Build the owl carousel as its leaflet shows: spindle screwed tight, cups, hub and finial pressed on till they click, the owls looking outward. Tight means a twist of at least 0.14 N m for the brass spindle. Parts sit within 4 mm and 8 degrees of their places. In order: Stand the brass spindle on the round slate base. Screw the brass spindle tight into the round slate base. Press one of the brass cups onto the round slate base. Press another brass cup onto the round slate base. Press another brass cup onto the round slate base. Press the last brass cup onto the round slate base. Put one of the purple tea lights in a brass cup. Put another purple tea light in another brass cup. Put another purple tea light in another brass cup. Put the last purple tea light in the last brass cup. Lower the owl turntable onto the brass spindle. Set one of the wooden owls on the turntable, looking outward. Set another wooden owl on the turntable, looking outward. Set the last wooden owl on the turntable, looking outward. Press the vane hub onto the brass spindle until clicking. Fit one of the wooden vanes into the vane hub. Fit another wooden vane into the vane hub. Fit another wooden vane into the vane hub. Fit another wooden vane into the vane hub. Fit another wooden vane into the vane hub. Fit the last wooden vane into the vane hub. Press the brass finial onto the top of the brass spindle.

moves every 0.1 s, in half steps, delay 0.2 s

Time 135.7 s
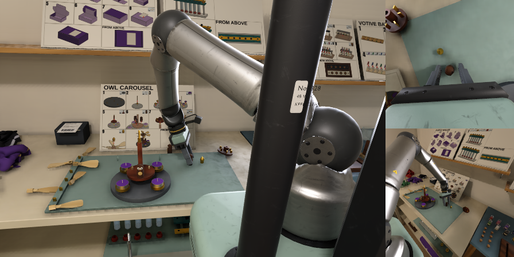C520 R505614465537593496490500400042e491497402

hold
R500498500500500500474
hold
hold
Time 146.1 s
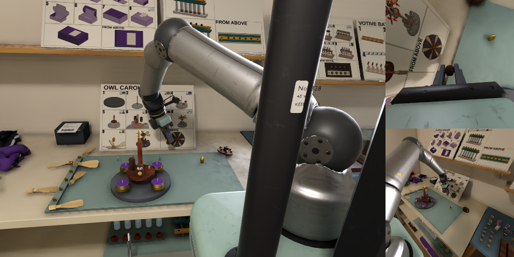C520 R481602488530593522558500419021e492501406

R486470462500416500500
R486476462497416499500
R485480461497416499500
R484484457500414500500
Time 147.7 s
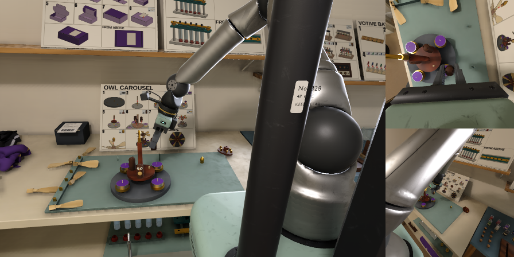C520 R470590446463593497489499599021e554475422

R494526450498440501500e509558537
R498532470498462501500
R500522485500482500500
R500508496
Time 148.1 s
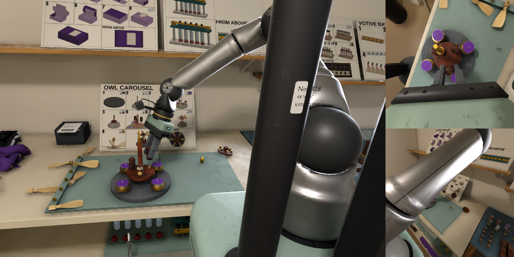C520 R468594434470593478441500581021e560488431

hold
hold
R498508501
R498516501
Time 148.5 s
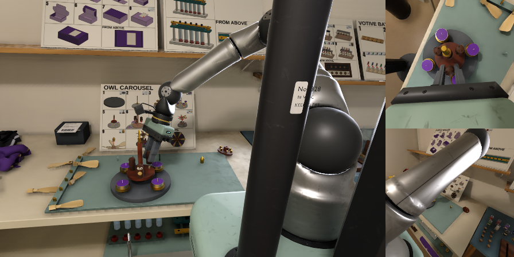C520 R468596433471593477437500578021e559490433

R498520501
R500518500
R500510500
hold
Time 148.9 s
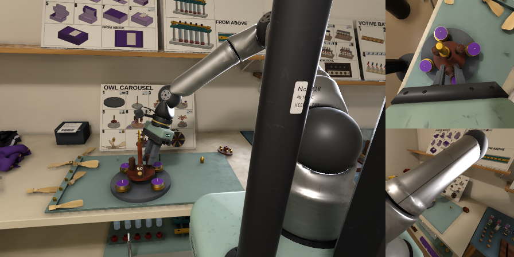C520 R468599433471593477437500578021e558492434

hold
R500506500
R500512500
R500510500
hold
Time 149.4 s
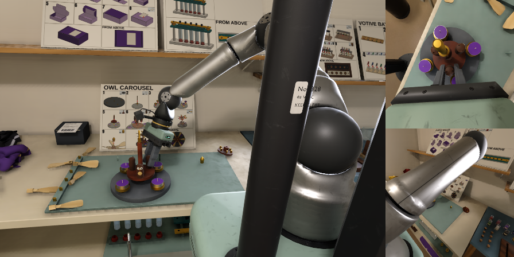C520 R468601433471593477437500578021e557493434

hold
R500502500500498500515
R500502500500498500513
R500502500
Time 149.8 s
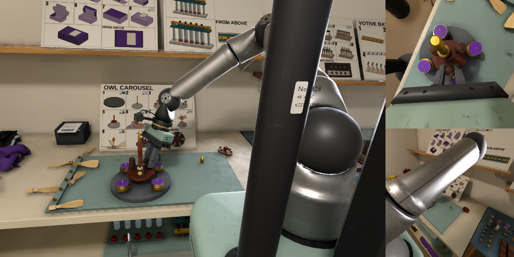C520 R468602433471593477437500578021e557493434

hold
hold
hold
R508478508
R518456516500502500500
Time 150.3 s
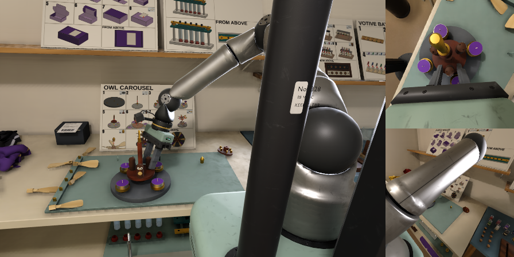C520 R468602433471593477436500577034e557494435

R537448530501504497500
R550456542501506497540
R566478557501510497540
R576502566500514496540
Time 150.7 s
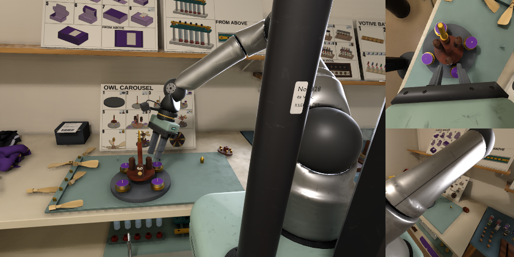C520 R474593438471593478438500579034e562489432

R580514570502516495524
R582516570504516494500
R583514571504518494500e544508496
R581516572504520494500e542510497
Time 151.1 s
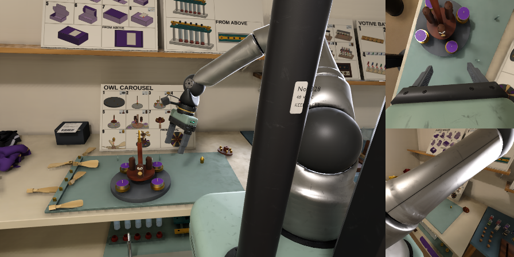C520 R491593452472594482447500585088e574488430

R582516570501520493500
R581516568501520493500
R580516570503520492500
R583516571503520492500
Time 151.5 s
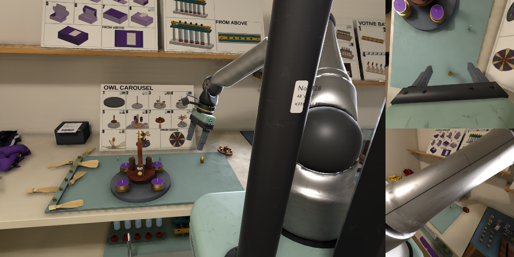C520 R509596468474596488460501592088e583490429

R582516570501518493500
R582518570502516495500
R579520568502516495500
R575522564502514495500
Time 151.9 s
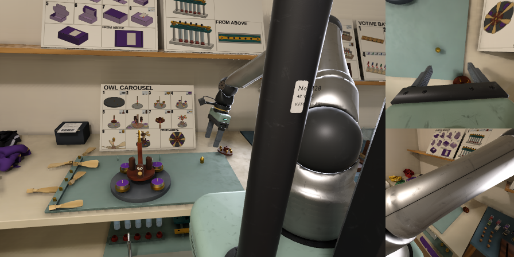C520 R527600483478597492474502597088e588493430

R557528547500510496500
R537528530501506497500e509532511
R515518515e507520506
hold
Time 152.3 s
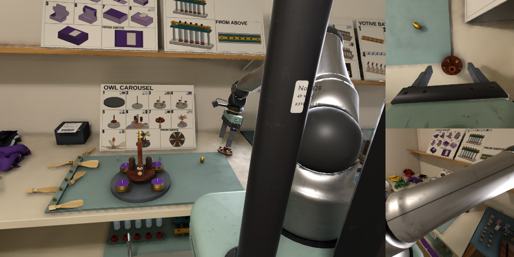C520 R542606496480598495483502598088e592500432

hold
hold
R502520499499500498500
R501542497
